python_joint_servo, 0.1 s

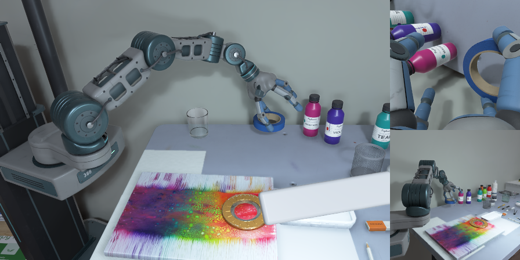R joints 9 -75 58 54 33 33 -116, 622 481 112, 60 21 -77, -75 48 -45, 140, tips 0 -74 161, 85 0 159, 0 85 159, -68 0 162. Torso joints 508. Camera 824 -513 634, -42 75 -51, 89 44 -8
arm.servo_j([0.151, -1.309, 1.020, 0.943, 0.584, 0.580, -2.023])
arm.gripper.move(0.140)
arm.move_thumb(0.000, -0.074, 0.161)
arm.move_index(0.085, 0.000, 0.159)
arm.move_middle(0.000, 0.085, 0.159)
arm.move_ring(-0.068, 0.000, 0.162)
torso.move(0.508)

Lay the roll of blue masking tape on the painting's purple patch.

arm.servo_j([0.188, -1.346, 1.002, 0.972, 0.580, 0.572, -2.015])
arm.gripper.move(0.125)
arm.move_index(0.068, 0.000, 0.163)
arm.move_middle(0.000, 0.069, 0.163)
arm.move_ring(-0.068, 0.000, 0.163)
